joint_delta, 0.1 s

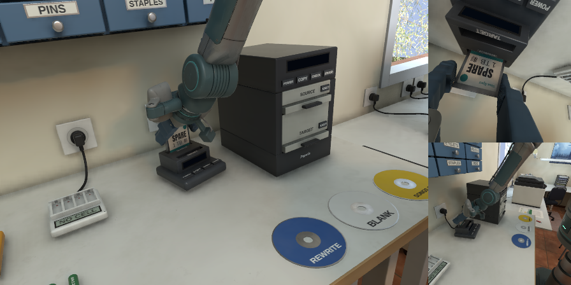R joints -22 62 87 21 -20 -14, 778 268 101, 75 17 -64, -22 98 0, 76. Torso joints 340. Camera 140 475 359, 81 -44 -40, -51 -86 -9

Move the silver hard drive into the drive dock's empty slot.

R500488505506507493474
